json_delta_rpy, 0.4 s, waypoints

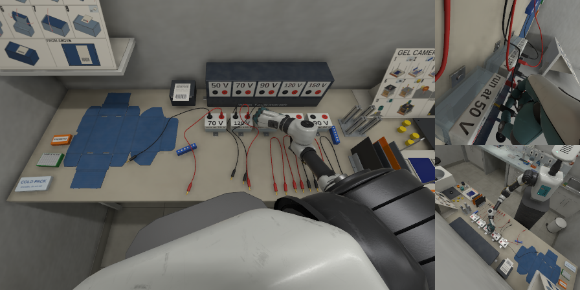R 485 -393 80, 91 -24 -33, 23 97 -7, 0, tips 19 34 107, 19 54 108, 7 45 62, -10 44 55, -22 42 50. Base. Head -20 60. Camera 54 -28 714, 46 -17 -87, -34 -94 0

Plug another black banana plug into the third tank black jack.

{"arm": {"position": {"x": -0.2, "y": -1.0, "z": -4.9}, "rotation": {"roll": 1.0, "pitch": -0.3, "yaw": 0.0}, "thumb": {"thumb_x": 0.9, "thumb_y": 20.0, "thumb_z": -13.0}, "index": {"index_x": 5.0, "index_y": -21.0, "index_z": -16.9}, "middle": {"middle_x": 0.0, "middle_y": 0.0, "middle_z": 1.0}, "ring": {"ring_x": -0.1, "ring_y": 0.1, "ring_z": -0.2}, "little": {"little_x": -0.1, "little_y": 0.7, "little_z": -0.6}}}
